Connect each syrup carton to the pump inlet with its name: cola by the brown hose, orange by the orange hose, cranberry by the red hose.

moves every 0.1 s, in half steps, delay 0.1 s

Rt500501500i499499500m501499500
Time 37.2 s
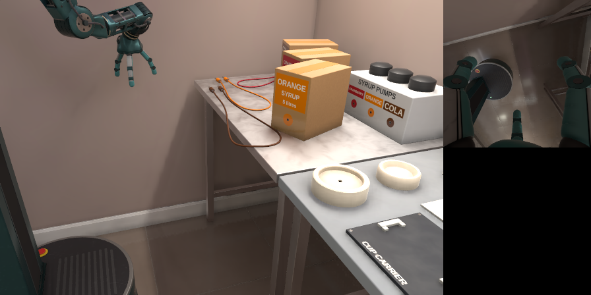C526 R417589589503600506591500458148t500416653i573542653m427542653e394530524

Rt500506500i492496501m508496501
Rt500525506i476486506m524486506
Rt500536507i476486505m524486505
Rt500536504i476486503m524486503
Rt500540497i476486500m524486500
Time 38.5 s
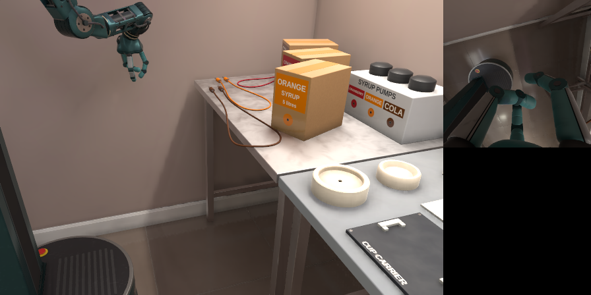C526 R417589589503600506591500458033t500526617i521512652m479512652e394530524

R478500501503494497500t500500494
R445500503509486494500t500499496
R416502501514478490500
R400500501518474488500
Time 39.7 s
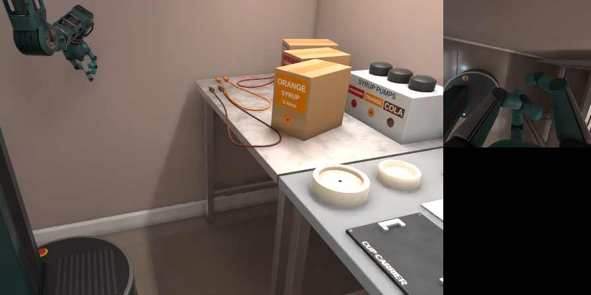C526 R370588590512592538599487500035t500529605i521512652m479512652e373539502

R429496494513480495500
R467498498507490496500
R494500499
hold
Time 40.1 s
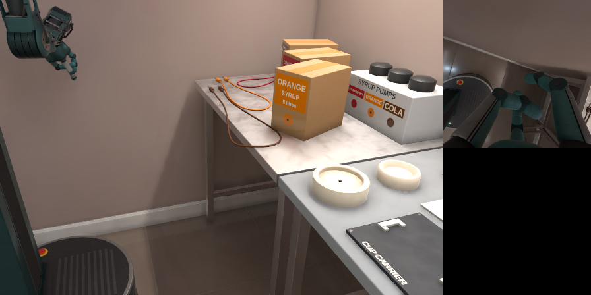C526 R355587589511587548597481512036t500530606i521512652m479512652e372540498

R502500500499500502500
R500500500 B503500501
B512500505
B524500510
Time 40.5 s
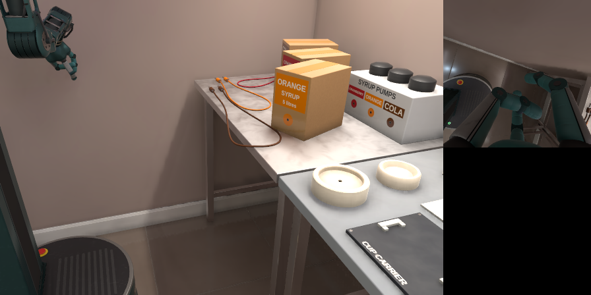C526 R355587589510587548598482512036t500530606i521512652m479512652e372540498

B536500515
B546501519
B555501523
B562502526
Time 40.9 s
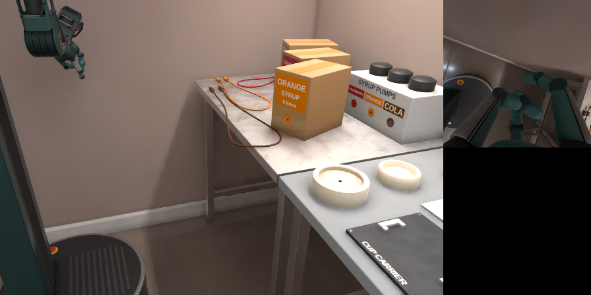C526 R364587593508587549597482516036t500530606i521512652m479512652e384540503

B566502527
B568502528
B568502526
B566502526
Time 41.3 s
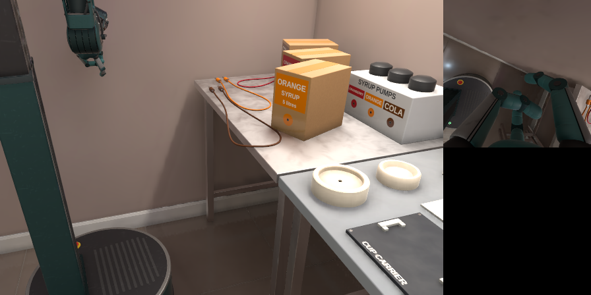C526 R380587604504587549595482524036t500530606i521512652m479512652e407540515

B561501524
B554501522
B545501519
B535501515
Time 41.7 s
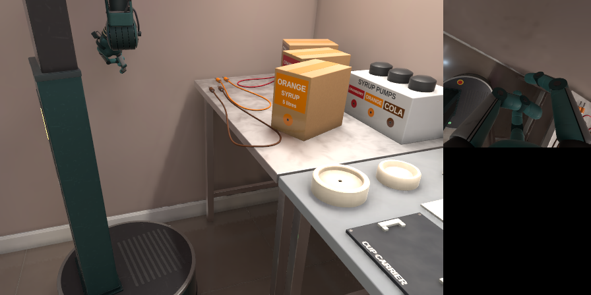C526 R396587615500587549594482530036t500530606i521512652m479512652e429540528

B523500508
B511500503
B506500496
B508500486
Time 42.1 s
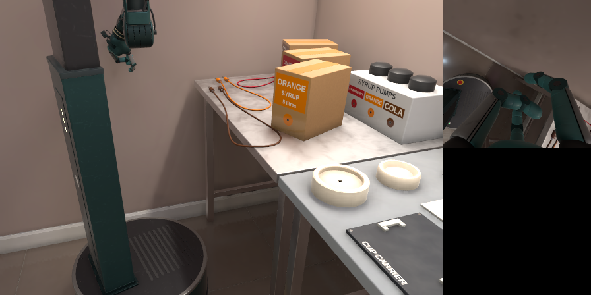C526 R402587620499587549593482533036t500530606i521512652m479512652e438540534

B516500473
R507500503 B524499460
B531499448
B536498438
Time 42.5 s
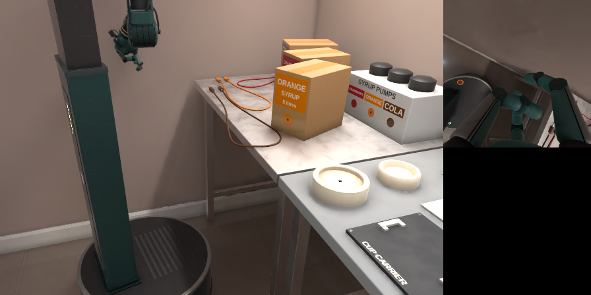C526 R413587623503587549595481527036t500530606i521512652m479512652e444540536

B541498431
R501500498 B545497424
B547497420
B549496417
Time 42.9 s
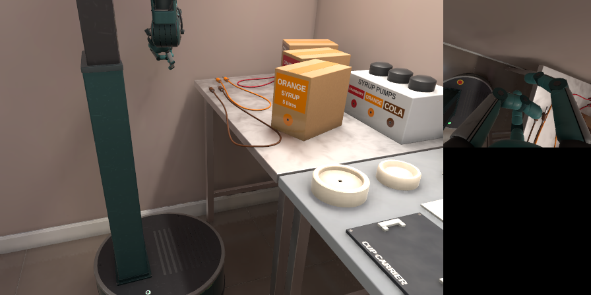C526 R449587631512587548598482509036t500530606i521512652m479512652e462540539

B549496419
B547496422
B544497427
B541497433
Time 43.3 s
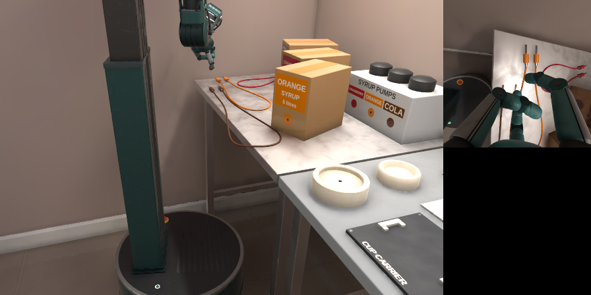C526 R494587630522587543597482485036t500530606i521512652m479512652e484540538

B536498440
B530498450
R498500500 B523499462
R496500501 B516499474
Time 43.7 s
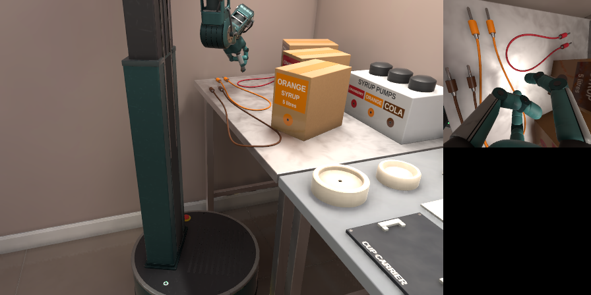C526 R526587622530587539593482468036t500530606i521512652m479512652e500540534

R494500501 B509499487
R492498502
hold
hold
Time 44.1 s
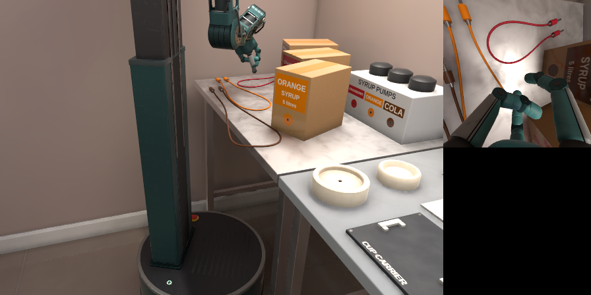C526 R535587619532587537591482464036t500530606i521512652m479512652e505540532

hold
hold
hold
hold
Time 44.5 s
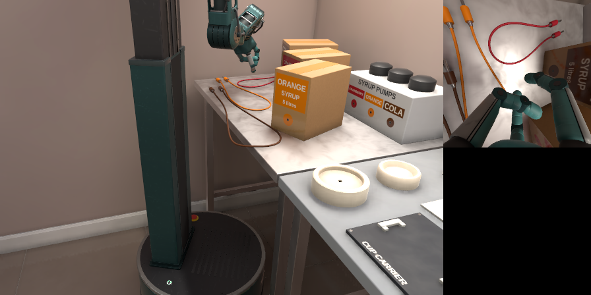C526 R534587620532587537591482464036t500530606i521512652m479512652e504540532

hold
R487500499501486494500 B500500500
R476498495499472488500
R470498495499464486500
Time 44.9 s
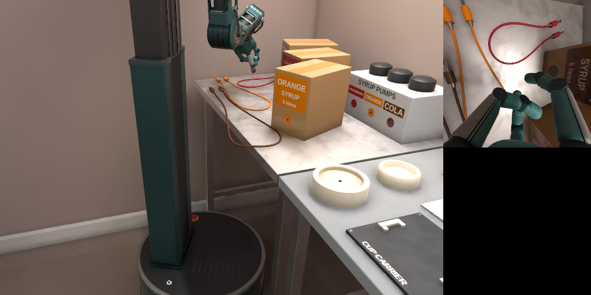C526 R533587620532587539592481467036t500530606i521512652m479512652e504540532

R472498494499464486500
R472500494498464484500
R472500494498466484500
R470500495499466486500
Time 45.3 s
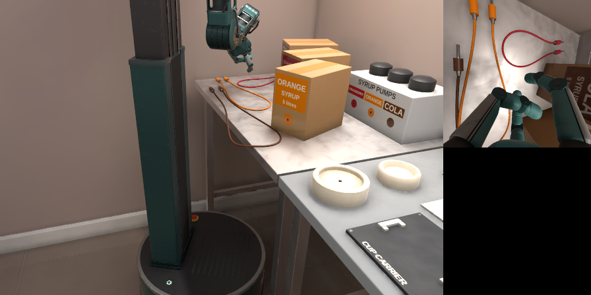C526 R527586619530583546595470491036t500530606i521512652m479512652e503540529

R472498494499464486500
R472498494499464486500
R472498496499464486500
R472498496499466486500
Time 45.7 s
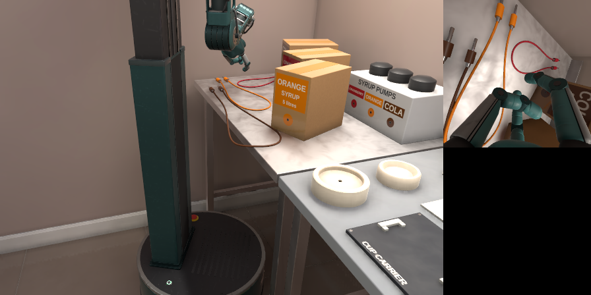C526 R521586618527581553590460515036t500530606i521512652m479512652e502540527

R474498494499466486500
R474500494499464486500
R474500494499464486500
R472500496499464486500
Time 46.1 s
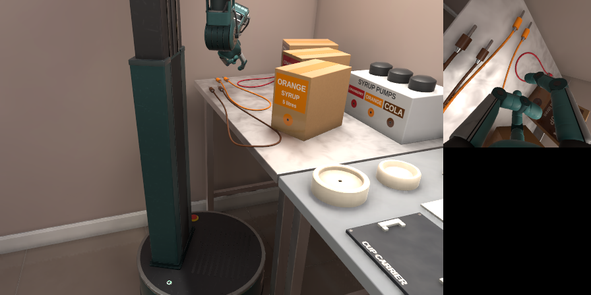C526 R515586617521578558579451537036t500530606i521512652m479512652e502540526

R474500496501466485500
R474500494501466485500
R472498494499464488500
R472496494499464488500
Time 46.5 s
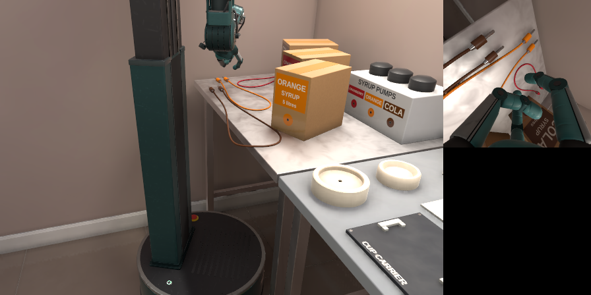C526 R509586616514577563562444555036t500530606i521512652m479512652e502540525

R474494494499464486500
R471496492497466486500
R472498494497466486500
R474502496499464486500
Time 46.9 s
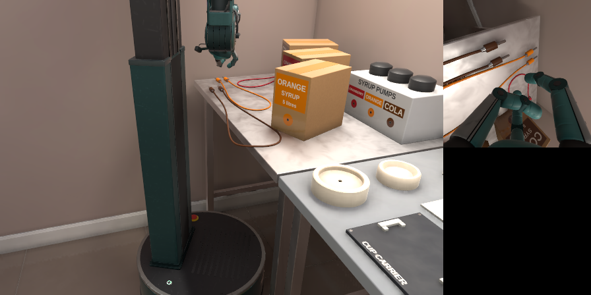C526 R503585614504577564540440569036t500530606i521512652m479512652e502540525

R476506495499464486500
R478514493499464486500
R478520495499464486500
R480528494499466486500
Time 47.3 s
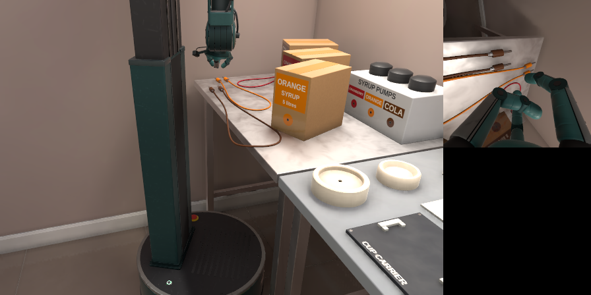C526 R498586613496577564514437577036t500530606i521512652m479512652e502540525

R482536494499466486500
R486554493499470488500
R490562492500476490500
R495544495499486494500
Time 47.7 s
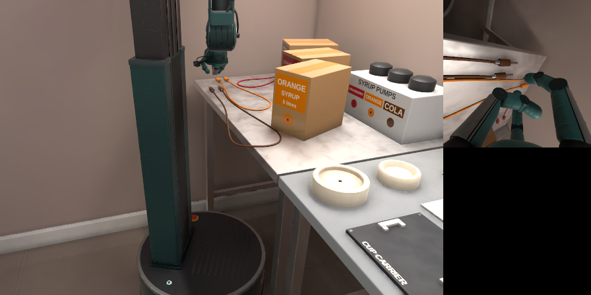C526 R494594612488578561489438578036t500530606i521512652m479512652e502540525

R497516497500494498500
hold
hold
R502528500500492500500
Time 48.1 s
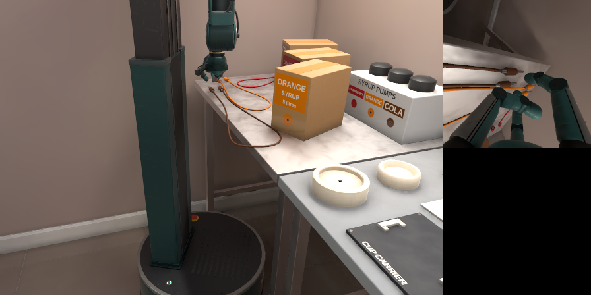C526 R493600611486579560482438577036t500530606i521512652m479512652e502540524

R506554499500486498500
R505556497500488498500
R502540500500494500500
R502522500
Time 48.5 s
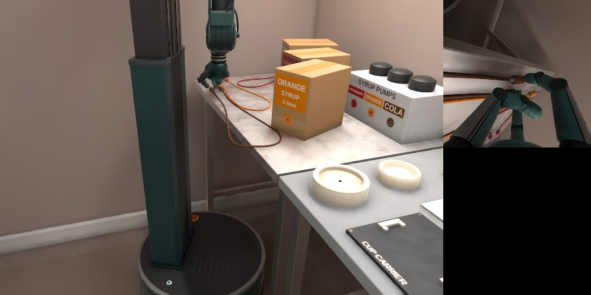C526 R494608611482579559477439575036t500530606i521512652m479512652e502540525

R500506500500498500500
hold
hold
hold
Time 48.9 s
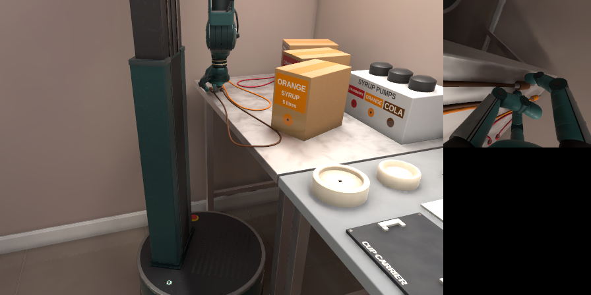C526 R494611611481579558476439575036t500530606i521512652m479512652e502540526

hold
hold
Ri491495500m509495500
Ri481489491m519489491
Ri480488489m520488489
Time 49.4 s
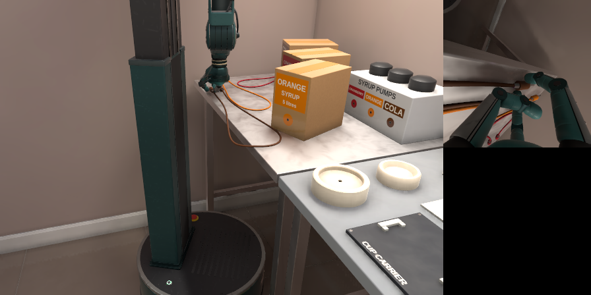C526 R494611611481579558476439575033t500530606i520511652m480511652e502540526

Ri480489487m520489487
Ri480489487m520489487
hold
hold
hold
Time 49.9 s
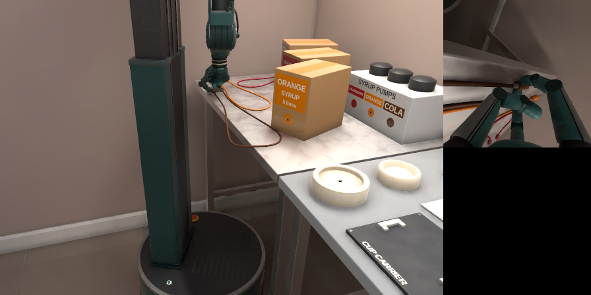C526 R494611611481579558476439575025t500530606i514508651m486508651e502540526

hold
R506468499
R516434496502500500500
R541416490504498499500
R565420478505494497500
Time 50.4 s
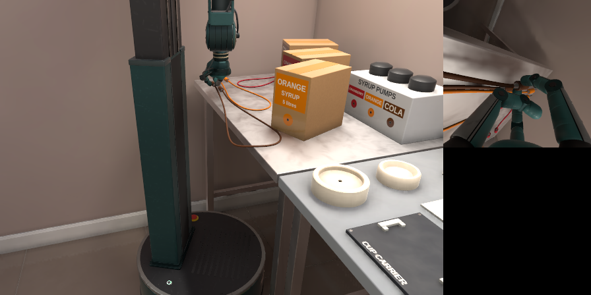C526 R496602610481578559475438574025t500530606i514508651m486508651e502540524

R580426467507492494500
R584434455507492494500
R584438445507494494500
R582442437506494492500
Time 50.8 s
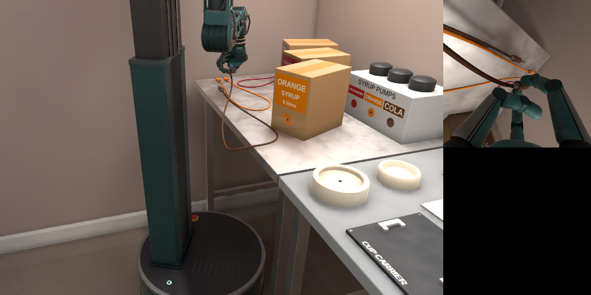C526 R512587603480576561470436570025t500530606i514508651m486508650e500540518

R576442431506496490500
R571444426506496490500
R567446418506496492500
R564446415508498492500
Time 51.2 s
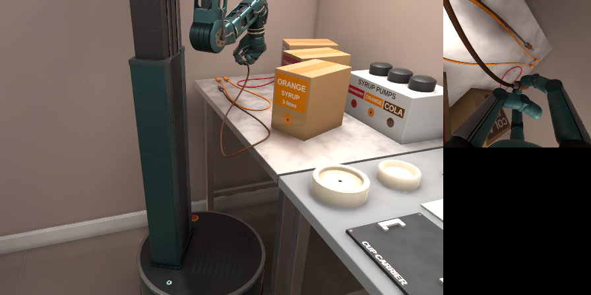C526 R528575589482574564464434566025t500530606i514508651m486508650e493539514

R562448413510500489500
R559450412512500489500
R556454407513502487500
R553460403515504484500
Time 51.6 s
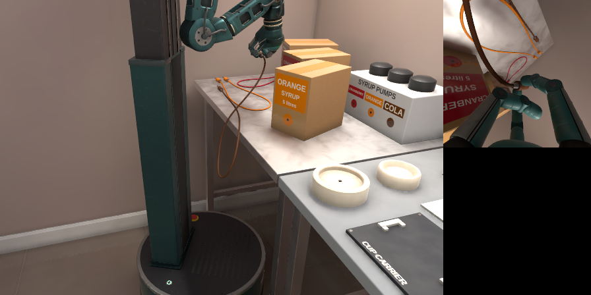C526 R540564571486570570459431560025t500530606i514508651m486508650e485538518

R543468397512506481500
R532474392509506479500
R511484390507508478500
R493492391503510479500
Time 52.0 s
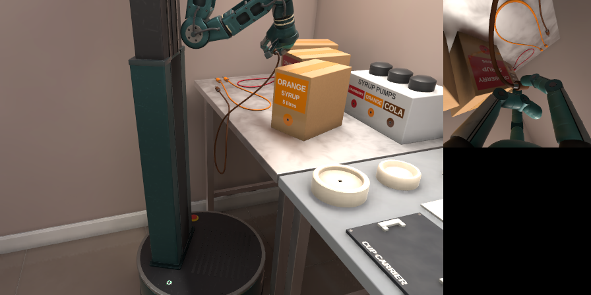C526 R549558550498564577452432556025t500530606i514508651m486508650e484538530

R474500399499512480500
R460506409495514481500
R450514417492520483500
R442520421489526486500
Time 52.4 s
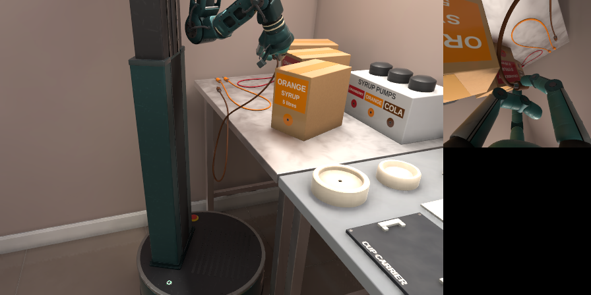C526 R544558530515563576449439561025t500530606i514508651m486508650e487537542

R443524423486530495500
R455524424487532505500
R471522423489534515500
R486520417494534520500
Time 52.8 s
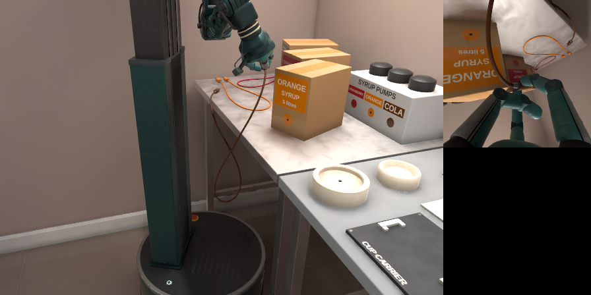C526 R534562514532569565463446575025t500530606i514508651m486508650e497536550

R502518413499534521500
R518520409503534520500
R534522408507536519500
R548524408510536516500
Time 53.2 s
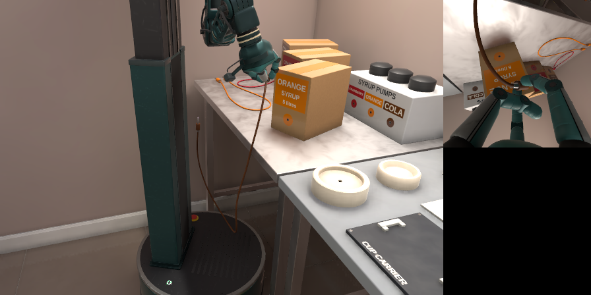C526 R536567495537573557491442581025t500530606i514508651m486508650e499539539

R562526413511534514500
R574526421513534513500
R585526435513534513500
R598526452511534514500
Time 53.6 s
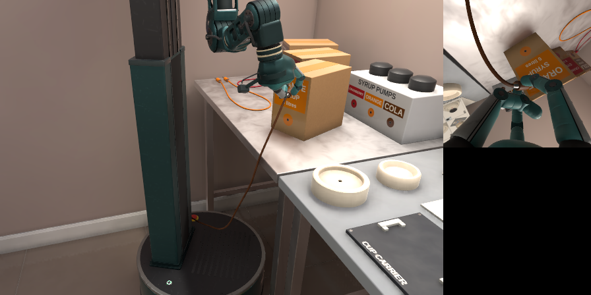C526 R549572478543572554516435574025t500530606i514508651m486508650e504540520

R607528473510534514500
R611526490510532514500
R612528506510532514500
R611528517510530514500
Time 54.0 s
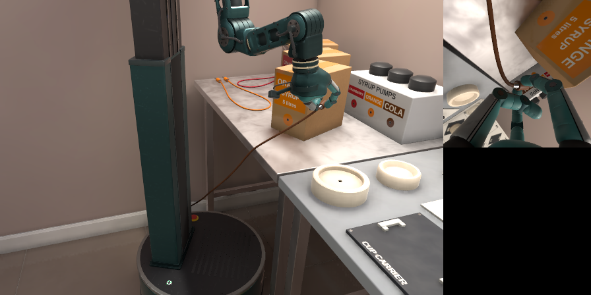C526 R572578473548573550539432562025t500530606i514508651m486508650e513538509

R607528528510530514500
R606528539510532514500
R601530546510534514500
R594530552511534514500
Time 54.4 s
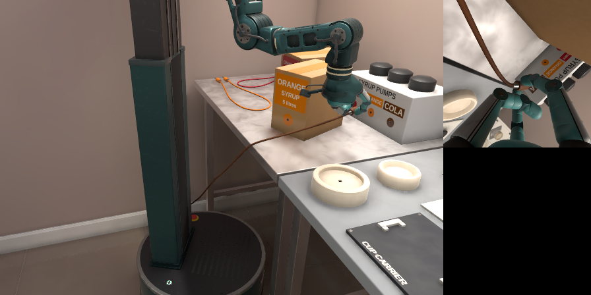C526 R594584480550575544559433546025t500530606i514508651m486508650e524534506

R587530553511536514500
R576534554509536512500
R563542549507534511500
R545552541504528509500
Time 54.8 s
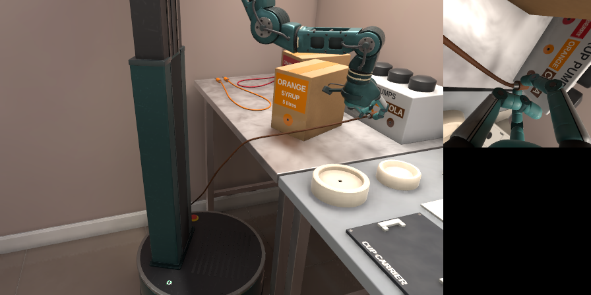C526 R612591491553577537574437525025t500530606i514508651m486508650e536530506

R527550527504520507500
R511530512503510503500
hold
R500500500
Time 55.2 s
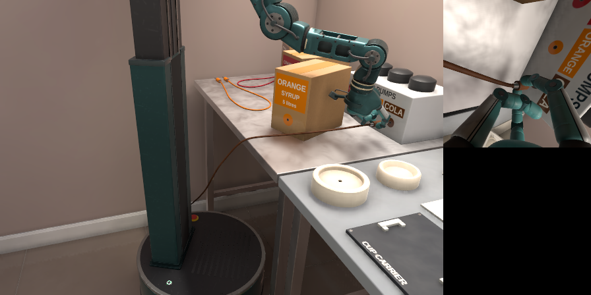C526 R617600495554578532579440514025t500530606i514508651m486508650e542527507

hold
hold
hold
hold
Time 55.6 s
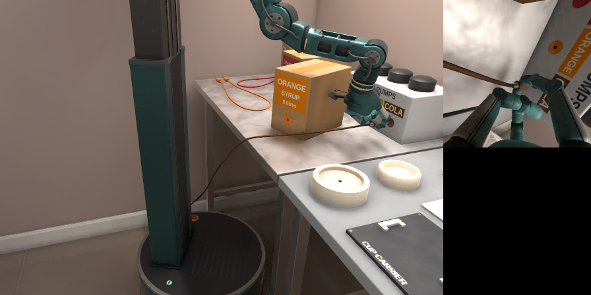C526 R617600495554578532579440514025t500530606i514508651m486508650e542528507

hold
hold
hold
hold
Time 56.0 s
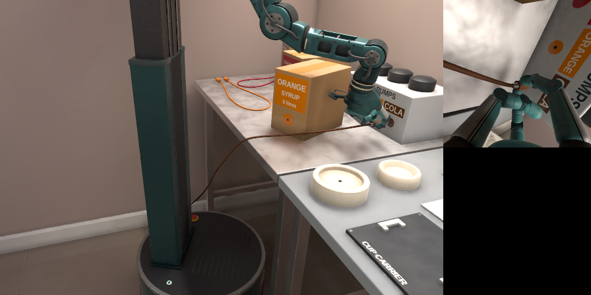C526 R617600495554578532579440514025t500530606i514508651m486508650e542528507

hold
hold
hold
hold
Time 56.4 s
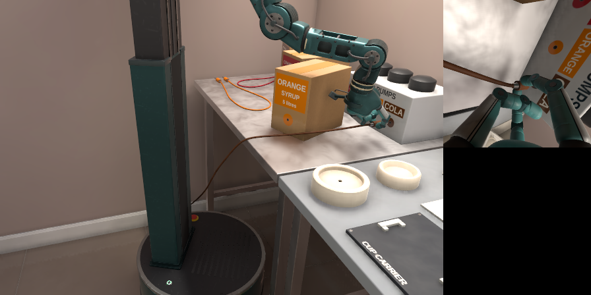C526 R617600495554578532579440514025t500530606i514508651m486508650e542528507

hold
R499502504500502498500
R500506508501502496500
R506506509
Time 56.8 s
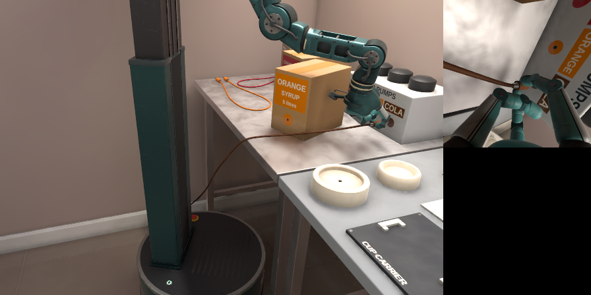C526 R617600496555578532578439514025t500530606i514508651m486508650e542528507

R514502507
R520498506
R520500506
R524500507
